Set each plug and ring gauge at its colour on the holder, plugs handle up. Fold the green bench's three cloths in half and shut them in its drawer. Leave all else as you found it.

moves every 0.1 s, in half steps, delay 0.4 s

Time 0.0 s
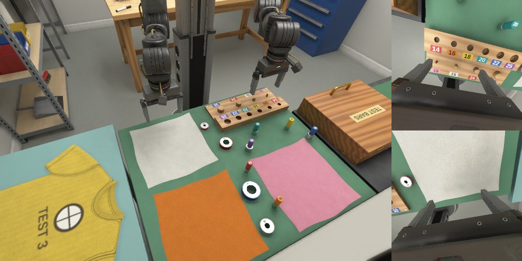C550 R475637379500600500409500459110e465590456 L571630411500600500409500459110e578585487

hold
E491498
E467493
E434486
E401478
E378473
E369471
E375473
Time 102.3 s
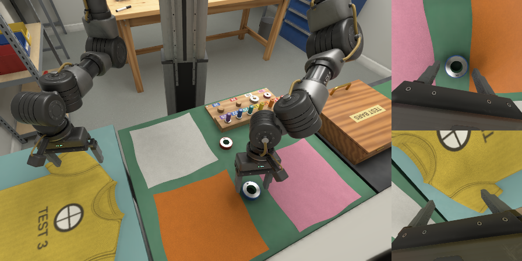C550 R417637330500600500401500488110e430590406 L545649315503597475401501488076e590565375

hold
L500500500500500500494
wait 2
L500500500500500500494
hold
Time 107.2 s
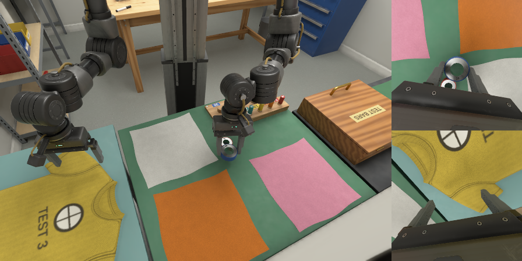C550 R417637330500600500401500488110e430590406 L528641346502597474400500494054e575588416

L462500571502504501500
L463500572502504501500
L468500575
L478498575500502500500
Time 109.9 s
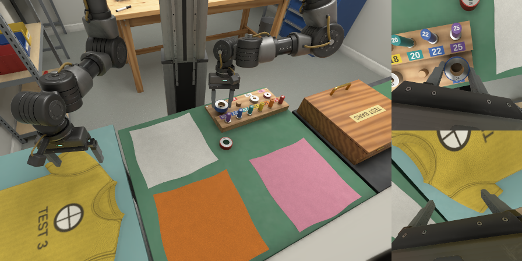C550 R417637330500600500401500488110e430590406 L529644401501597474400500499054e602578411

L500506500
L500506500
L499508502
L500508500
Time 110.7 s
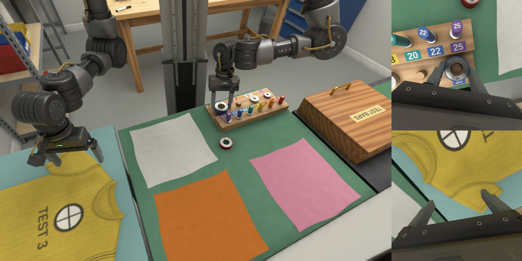C550 R417637330500600500401500488110e430590406 L529647401501597474400500499054e601577405

hold
hold
hold
hold
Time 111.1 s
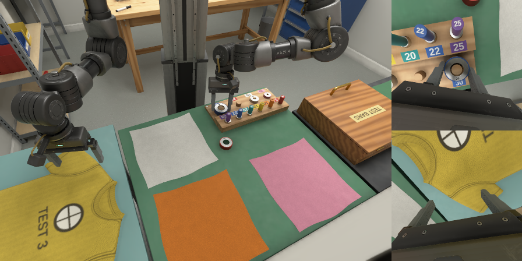C550 R417637330500600500401500488110e430590406 L529649400500597474400500499054e600576401

hold
L501500503
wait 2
L500500500
L500502500500500500513
hold
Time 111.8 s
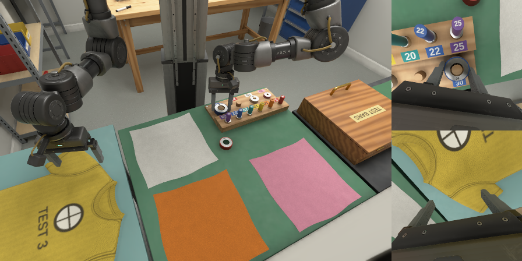C550 R417637330500600500401500488110e430590406 L529649401501597474400500499054e600576401

hold
hold
hold
hold
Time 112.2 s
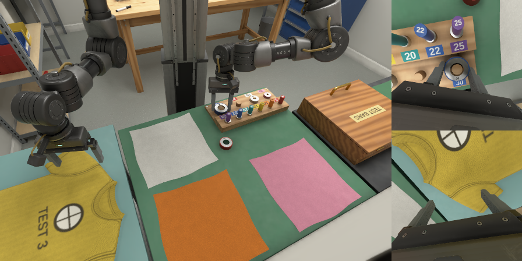C550 R417637330500600500401500488110e430590406 L529649401500597474400500499059e600576400

L499484502
L496470502e512518561
L491460499e507524589
L482458490497500501497e493526596
L467472478498500499497e471528575
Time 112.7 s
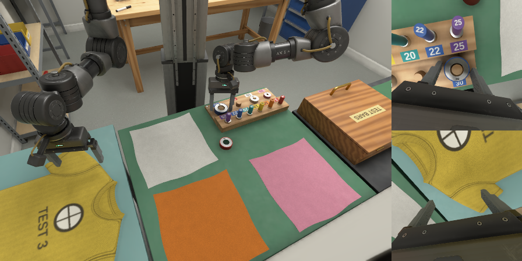C550 R417637330500600500401500488110e430590406 L529649401500597474400500499067e599576400

L449490465e450528534
L442500458e441524506
L440502457e438520495
L445502456499502502500e443516488
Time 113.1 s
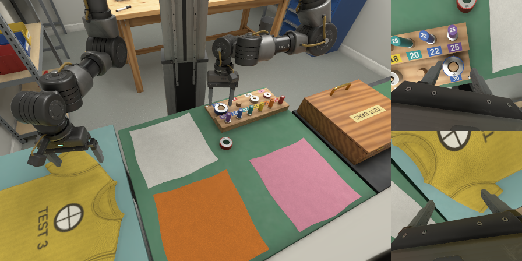C550 R417637330500600500401500488110e430590406 L527641400500597474400500499064e600581418

L455502452
L479500445
L504500437
L519500433
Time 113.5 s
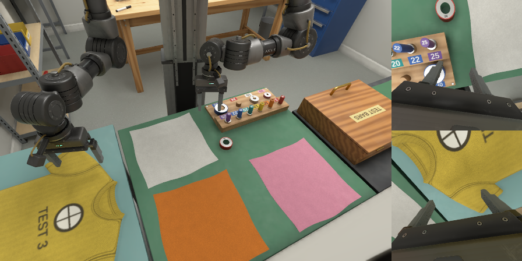C550 R417637330500600500401500488110e430590406 L514641390501597474400500499064e586587422

L523500434
L530500438
L537500443
L546500457
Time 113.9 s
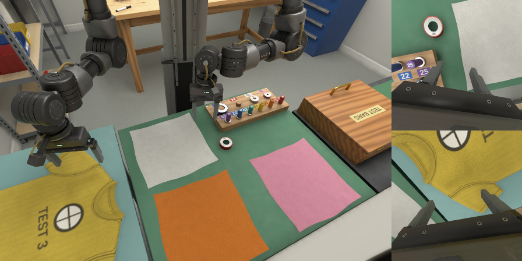C550 R417637330500600500401500488110e430590406 L513642377500597474400500499064e581588421

L557502466
L558512474
L550524480e546484475
L530534484
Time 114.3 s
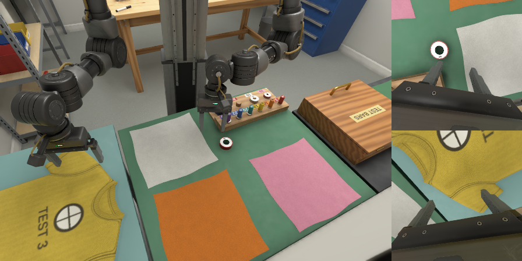C550 R417637330500600500401500488110e430590406 L519642366500597474400500499064e580588422

L512540489
L503534492
L499524497
hold
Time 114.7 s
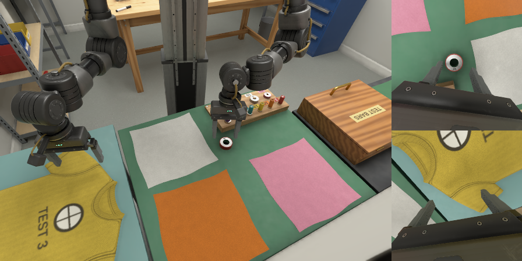C550 R417637330500600500401500488110e430590406 L530645361500596474400500499064e586587422

L502504501
hold
hold
hold
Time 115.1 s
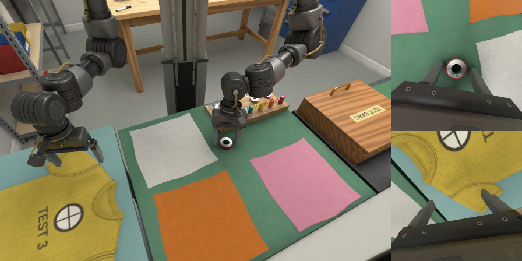C550 R417637330500600500401500488110e430590406 L531652360500596474400500499064e592583414

hold
L499498502500500500494
hold
L500500500500500500494
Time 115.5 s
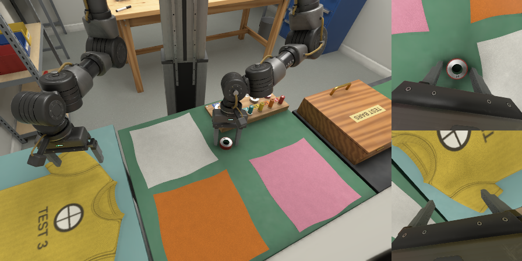C550 R417637330500600500401500488110e430590406 L531652360500596474400500499064e593583414

L500500500500500500494
hold
L500500500500500500494
hold
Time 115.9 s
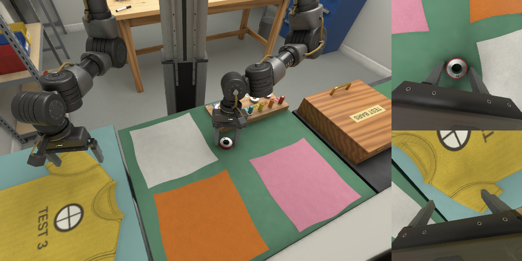C550 R417637330500600500401500488110e430590406 L531652360500596474400500499057e593583414

L500500500500500500494
hold
L500500500500500500494
hold
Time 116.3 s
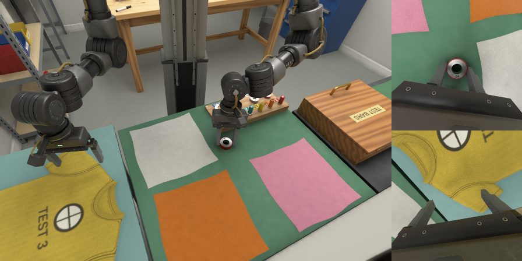C550 R417637330500600500401500488110e430590406 L531652360500596474400500499046e593583414

hold
L497484501
L496468502
L489456505500498500500
L484452509500494500500
L485464512500482500500
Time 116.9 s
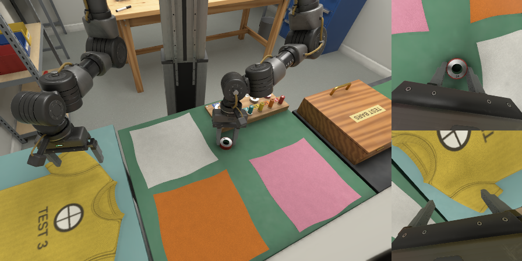C550 R417637330500600500401500488110e430590406 L531652360500596474400500499045e593583414

L483480515499470497500
L478492514499466497500
L475498515500466500500
L474500516500466500500
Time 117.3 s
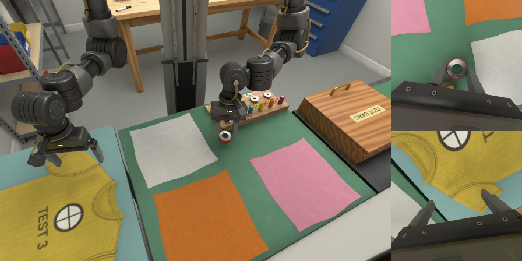C550 R417637330500600500401500488110e430590406 L529643361500597474400499496045e585587422

L474498521500466500500
L475498522500466500500
L478498526500466500500
L480500537500476500500
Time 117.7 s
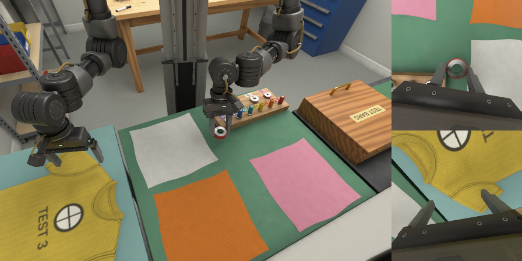C550 R417637330500600500401500488110e430590406 L524642364507597475404500472045e580588423

L478500553500486500500
L481500567500494500500
L486498575e507500522
L492498579e512500525
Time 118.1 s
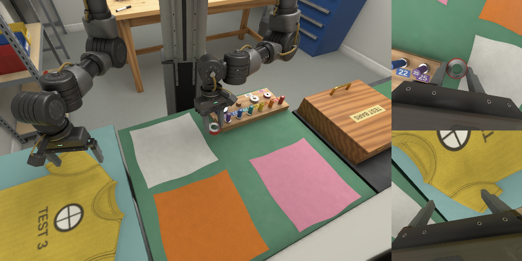C550 R417637330500600500401500488110e430590406 L519641369513597478414500449045e576589422

L502500576e519498522
L523500566
L546500553
L563500543
